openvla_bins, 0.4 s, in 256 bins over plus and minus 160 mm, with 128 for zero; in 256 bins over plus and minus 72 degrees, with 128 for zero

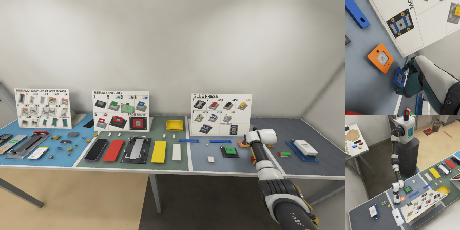R 561 190 811, 47 71 52, 3 -61 79, 29, tips 15 15 124, 15 76 126, 6 44 72, -10 40 63, -21 39 57. Base. Camera 657, 0 -80 -60

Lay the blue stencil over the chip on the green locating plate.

94 109 103 128 128 128 38 128 128 128 128 128 128 128 128 125 128 128 125 128 128 126 128 128 128
